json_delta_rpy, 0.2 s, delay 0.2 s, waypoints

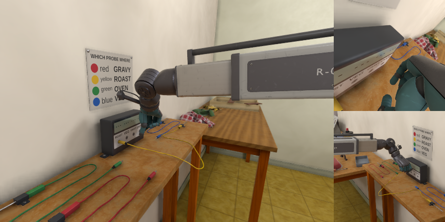R 697 174 64, 10 9 -99, 69 -72 0, 8, tips 17 29 104, 18 67 105, 7 36 86, -9 31 78, -18 32 70. Base. Camera 180 510 293, 74 -64 -22, -65 -76 3

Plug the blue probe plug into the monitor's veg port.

{"arm": {"position": {"x": 4.6, "y": -27.2, "z": 0.5}, "rotation": {"roll": -0.2, "pitch": 0.0, "yaw": 9.2}, "thumb": {"thumb_x": 0.0, "thumb_y": -0.3, "thumb_z": 0.0}, "index": {"index_x": -0.2, "index_y": 0.5, "index_z": -0.1}, "middle": {"middle_x": -0.1, "middle_y": 0.1, "middle_z": -0.1}, "ring": {"ring_x": -0.1, "ring_y": 0.0, "ring_z": 0.2}, "little": {"little_x": 0.8, "little_y": 0.5, "little_z": 0.9}}, "base": {"forward": 0.1, "left": 0.0, "turn_left": 0.0}}
